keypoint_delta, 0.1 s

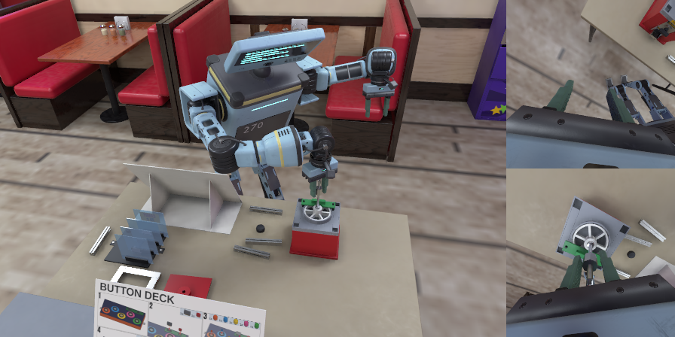R 187 834 1012, 1 100 0, -90 1 -44, 33. L 463 729 1363, 1 99 -17, -100 0 -10, 62. Base. Camera 1074, -3 58 81, 100 5 0

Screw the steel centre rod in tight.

R500500500484500518515500481 L500500500 B500500500
